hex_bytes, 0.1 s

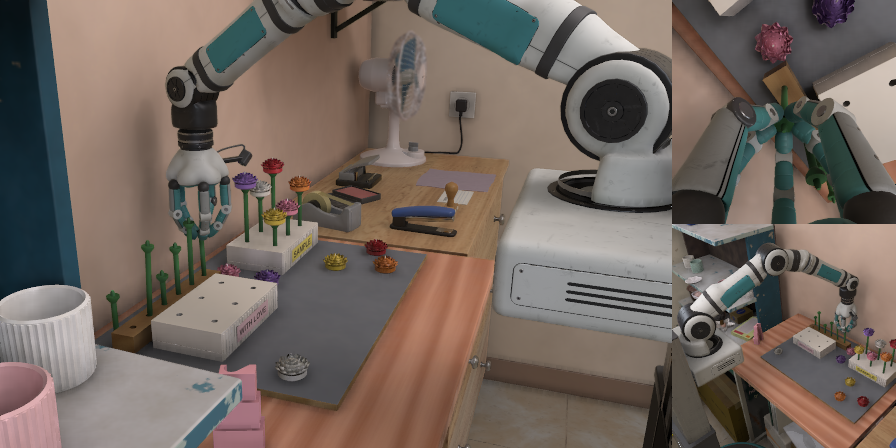R -237 394 1131, 0 100 0, -24 0 -97, 14, tips 0 -14 147, 14 -5 146, 9 12 147, -9 12 147, -14 -5 146. Base. Camera 521, 0 32 95, 100 -1 0

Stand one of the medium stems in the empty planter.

806802784800800800FFF800800800800800800800800800800800800800800800800800800
